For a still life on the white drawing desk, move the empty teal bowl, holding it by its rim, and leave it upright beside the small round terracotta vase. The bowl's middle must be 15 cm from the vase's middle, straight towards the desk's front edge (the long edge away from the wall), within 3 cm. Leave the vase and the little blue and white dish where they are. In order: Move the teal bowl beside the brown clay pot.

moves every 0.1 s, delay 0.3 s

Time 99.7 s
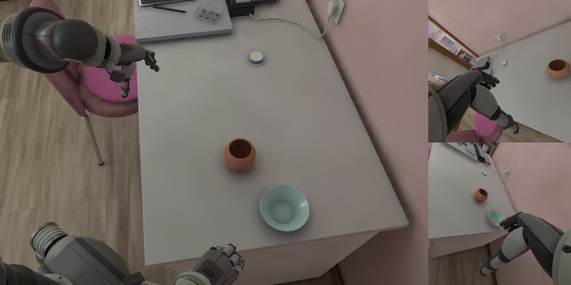C559 R496663281500600500560500580081t513490603i518589604m503590605r489590602l476588586e482555217 L456648383500600500440500420081t513510603i518411604m503410605r489410602l476412586e370627389

hold
R505505505502501498500t500503501i500497501m500496500r500496500l500497501
R512513513505501496500t500507501i500493501m500493500r500493500l500495503
R520522521508502493500t500510501i500490501m500490500r500490500l500493504
R525528526511503490500t500511500i500489500m500489500r500490500l500494503
R526531527513504488500t500511500i500490500m500489500r500489500l501494503
R525530527514505488500t500511500i500490500m500489500r500489500l501493502
R523530526514505488500t500511500i500489500m500489500r500489500l500491502
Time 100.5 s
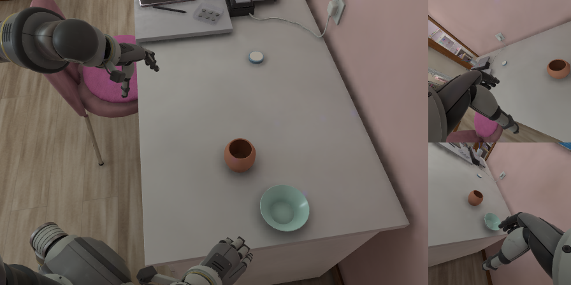C559 R502670288508599509561489578070t513498605i518580606m503581605r490581602l476582589e486567214 L456648383500600500440500420081t513510603i518411604m503410605r489410602l476412586e370627389

R523530526514504487500i500497500m500499500r500495500l500492501
R523532525514504487500t501522496i500490499m500495499r500496500l499494499
R524534525514504488500t500501500i500498500m500498500l499503498
R523535524513504488500t500503500i500496500m500497500r500498500l500502498
R522535523511504489500t500492501i500502500m500498500l500500499
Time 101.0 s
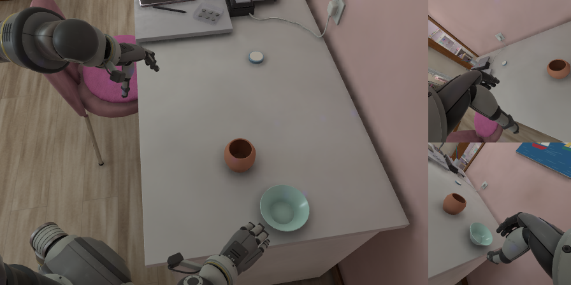C559 R516686303531590531561456566043t513513604i518567606m503569605r490567602l478568594e491603212 L456648383500600500440500420081t513510603i518411604m503410605r489410602l476412586e370627389

R518532519508503492500m500499500
R514526514505502496500
R508516508502501498500t500498500
R504506503501500499500
R501501500
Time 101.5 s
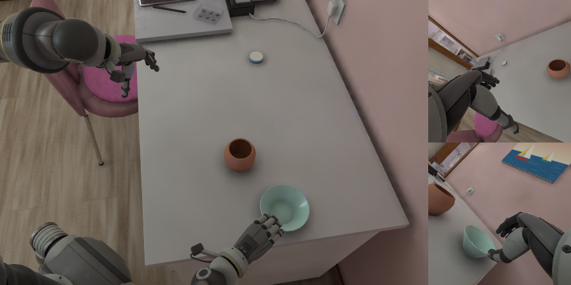C559 R527703315548575545555434552037t513515604i518564605m503565605r490565602l477567592e485636220 L456648383500600500440500420081t513510603i518411604m503410605r489410602l476412586e370627389

hold
Rl500499500
R503506503t500503500i500497500m500496500r500496500l500496500
R507516507t500504500i500495500m500495500r500495500l500494500
R510522509t500504500m500495500r500495500
R510522510t500504500i500495500m500495500r500495500l500495500
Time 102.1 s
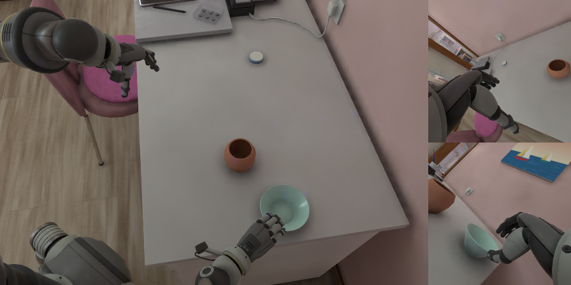C559 R529706316549574546554433551038t513514604i518565605m503565605r490565602l477567592e484641223 L456648383500600500440500420081t513510603i518411604m503410605r489410602l476412586e370627389

R508518508t500503500i500496500m500495500r500495500l500495500
R506513506t500503500i500496500m500495500r500495500l500495500
R505508503t500503500i500496500m500495500r500495500l500495500
R503504502t500504500i500496500m500495500r500495500l500495500
R501502501i500495500m500495500r500495500l500495500
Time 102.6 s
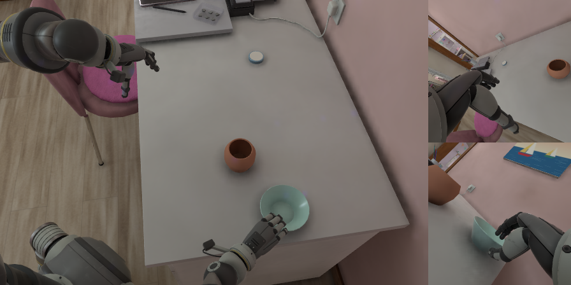C559 R533716321549574546554433551026t513519604i518558605m503558605r490558602l477559592e481649231 L456648383500600500440500420081t513510603i518411604m503410605r489410602l476412586e370627389

Rt499504500i500495500m500495500r500494500l500495500
R500501500t499504500i500495500m500495500r500500499l500495500
Rt500504500i500495500m500495500r500501499l500495500
Rt500504500i500495500m500495500l500495500
Rt500504500i500495500m500495500l500495500
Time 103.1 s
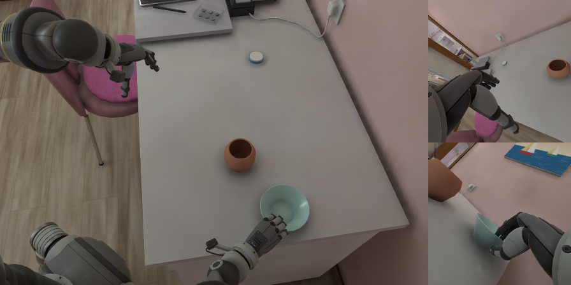C559 R535718322549574546554433551015t513524604i518551605m503550605r489552603l477551592e480651233 L456648383500600500440500420081t513510603i518411604m503410605r489410602l476412586e370627389

Rt500504500i500495500m500500499
Rt500504500i500496500m500501499
Rt500504500l501500500
Rt500504500i500498499
R500498500t501508497i499493497m500498499l500499500
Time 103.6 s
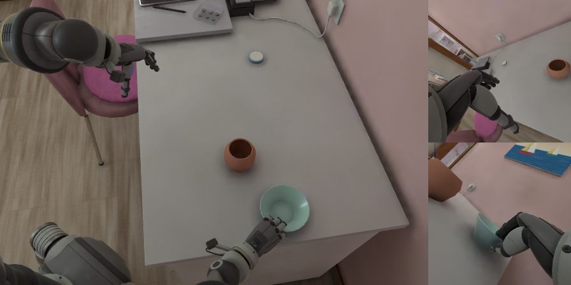C559 R535718322549574546554433551003t513530604i518545606m503545606r489553602l476544592e480651233 L456648383500600500440500420081t513510603i518411604m503410605r489410602l476412586e370627389

R500494500t503523489i498484493m500493497r500497499l500496500
R500487500t506536477i498478489m501490495r500496499
R500480500t507539473i498478488m501490495r501495499
R501477500t507539474i497477487m501490495
R500478500i497476486m500489494r501495498
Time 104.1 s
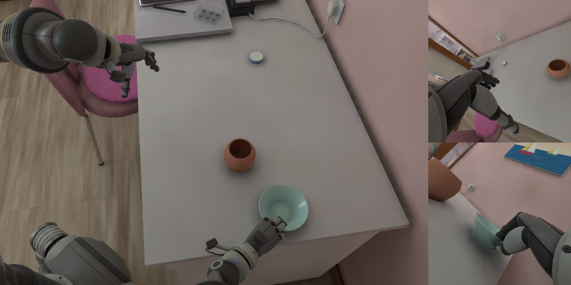C559 R535717322549574546554433551000t512531604i518541605m503545604r489553602l476543592e481650233 L456648383500600500440500420081t513510603i518411604m503410605r489410602l476412586e370627389

R500484500t508536476i497474485r500495498
Rt510536476i497475486m498488493
hold
hold
R498498500t513536476i497477487m497487493
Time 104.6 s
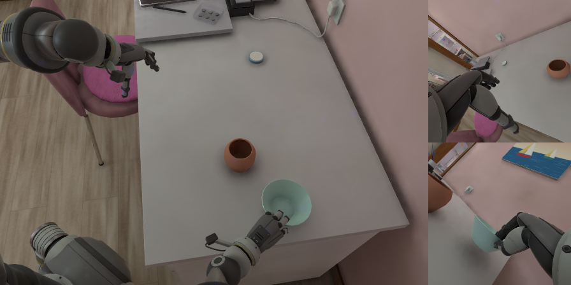C559 R535707322549574546554433551000t509535603i518542605m507545605r490551602l477540592e483645228 L456648383500600500440500420081t513510603i518411604m503410605r489410602l476412586e370627389

R490491499501499499500
R481483498501498499500t514536475m498487492
R468479503501496499500t515537475m501488493
R458480510501495499500
R452486517501494499500e499500498
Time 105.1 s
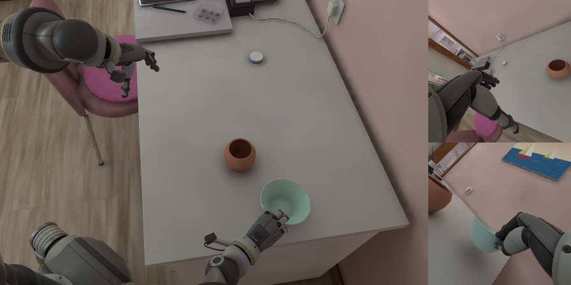C559 R533706322549574546554433551000t508535603i518541605m503545605r490551602l477540592e483644227 L456648383500600500440500420081t513510603i518411604m503410605r489410602l476412586e370627389

R451492522501493499500m497486491
R451497526501493498500
R451501527501493498500
R453506529502493498500t515537474m500487492e488524517
R456510530502493499500
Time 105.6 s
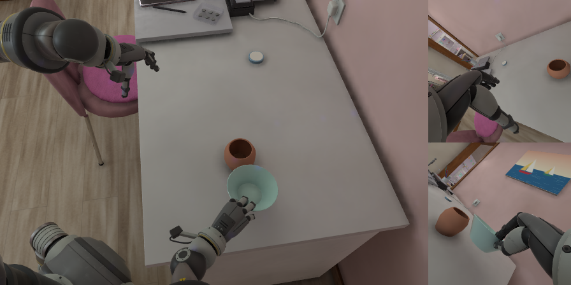C559 R511697328545573552548431555000t509534603i518542605m507544605r490551602l477540592e483642224 L456648383500600500440500420081t513510603i518411604m503410605r489410602l476412586e370627389

R458515531501493499500m501488493
R460519531501494499500i497476486m502490494r500497499
R465523529501496499500
R472525525e481522526
R481525516500499500500
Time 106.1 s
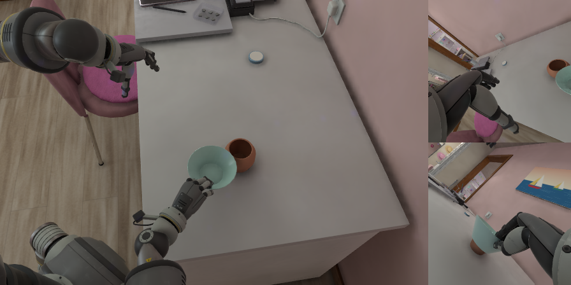C559 R487701344540570558538429559000t510534603i518542605m501544605r490549601l477540592e476655233 L456648383500600500440500420081t513510603i518411604m503410605r489410602l476412586e370627389

R491522509
R496516503
R499510501
R500507500t515537474m503489494
R501505500
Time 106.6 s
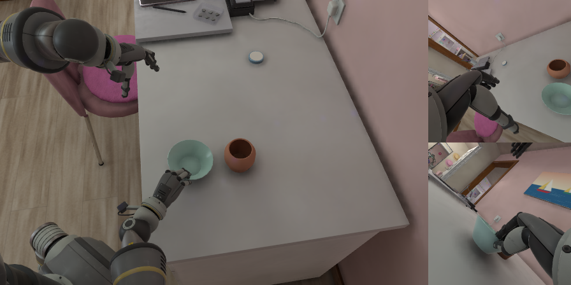C559 R474714355538570560535429560000t510534603i518542606m501544605r489549601l477540592e466666245 L456648383500600500440500420081t513510603i518411604m503410605r489410602l476412586e370627389

R500503500
hold
hold
Rt508521490i498486494m502494497r500499500
R500501499t499500500i500499500m500499500r500499500
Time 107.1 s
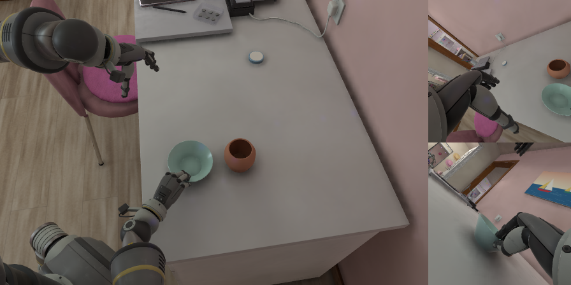C559 R474717355539570561535428560000t511534603i518543606m501544605r489549601l477540592e465667246 L456648383500600500440500420081t513510603i518411604m503410605r489410602l476412586e370627389

Rt500499500i500501500m500501500r500501500l500501500
Rm499501500
R501500500t501500499i499501500r500502500l500502500
Ri499501500m499501500l500502500
R500499500t501496500i500505500m499505500r500505500l500505500
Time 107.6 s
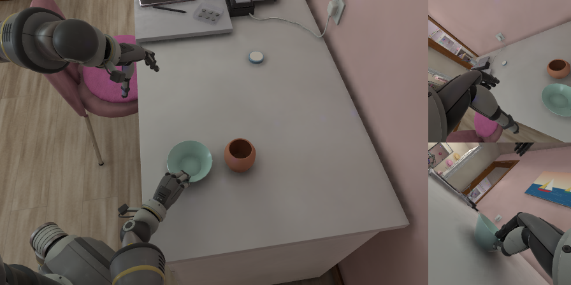C559 R473717355539570560535428560000t510532604i519544606m501545605r489549601l477540592e465667246 L456648383500600500440500420081t513510603i518411604m503410605r489410602l476412586e370627389

R499498499t502491500i500512500m500509499r500510500l500510500
R499496497t502488501i500514500m502512499r500511500l500517500
R498493496t501488501i500512500m501511500r500512501l500515500
R496488494t501489501i500510500m502510501r500509501l500514500
R495483492t500489501i500510500m501510501r501512501l500511500
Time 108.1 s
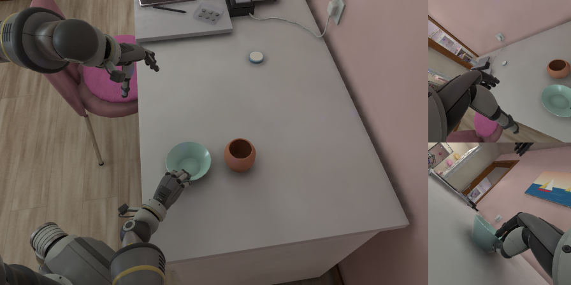C559 R473717355538570560535428560009t511528603i518549606m500550605r489555601l477545592e465667246 L456648383500600500440500420081t513510603i518411604m503410605r489410602l476412586e370627389

R494477491t500489500i500511499m501511500r501513500l500513500
R494473490m501508500r501509500
R493468490t500496500r500504500e511489486
R495464491r500499500l500502500e512487488
R496467493r500498500e510489491
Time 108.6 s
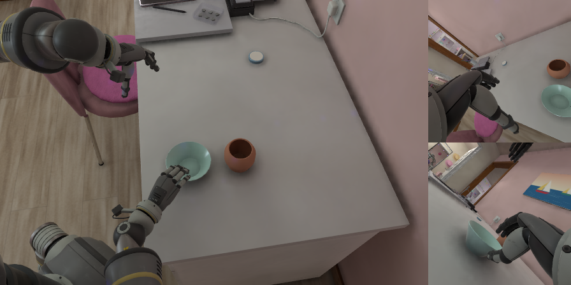C559 R471709351539570560536428560044t512511605i518567606m503567605r489574603l477568592e467665240 L456648383500600500440500420081t513510603i518411604m503410605r489410602l476412586e370627389

R497475495r500497500
R499486498r500497500
Rr500497500
Rr500497500
hold
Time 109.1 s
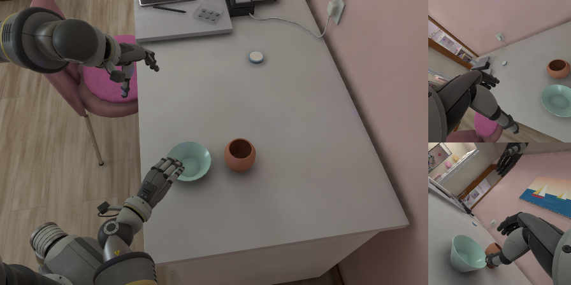C559 R469693347538570560536429560052t512507605i518571605m503571605r490576602l476574592e472659234 L456648383500600500440500420081t513510603i518411604m503410605r489410602l476412586e370627389

hold
hold
hold
hold
hold
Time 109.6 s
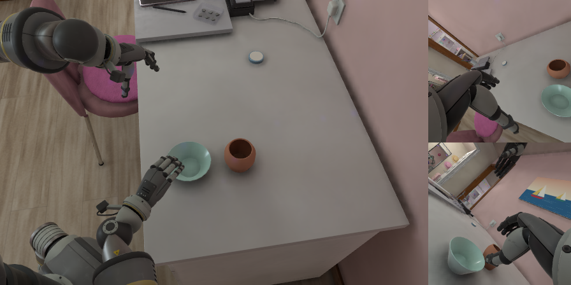C559 R469692347538570560535428560052t512507605i518571605m503571605r490572602l476574592e472659234 L456648383500600500440500420081t513510603i518411604m503410605r489410602l476412586e370627389

hold
hold
hold
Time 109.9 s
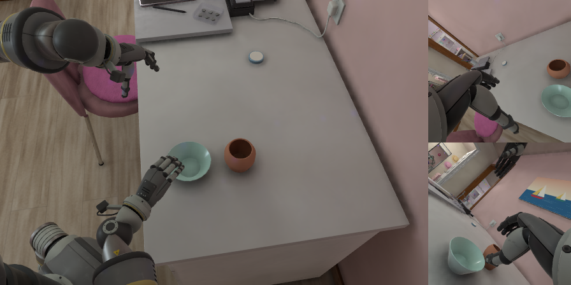C559 R469692347538570560535428560052t512507605i518571605m503571605r490572602l476574592e472659234 L456648383500600500440500420081t513510603i518411604m503410605r489410602l476412586e370627389

hold
hold
hold
hold
hold
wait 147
done
